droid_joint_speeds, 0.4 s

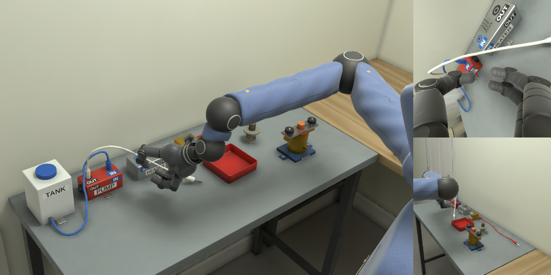R joints 93 36 -94 118 -66 -45 -47, 850 -51 95, 74 15 -66, -55 -44 -71, 25, tips 0 -25 159, 15 23 160, -15 23 160. Torso joints 608. Base. Camera -104 751 1072, 56 -61 -56, -70 -71 6

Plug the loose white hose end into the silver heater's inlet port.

[0.02, 0.09, 0.12, -0.05, -0.24, 0.47, 0.57, 0.83, 0.000, 0.000, 0.000, 0.000, 0.000, 0.000, 0.000, 0.000, 0.000, 0.000, 0.000, 0.000, 0.000]
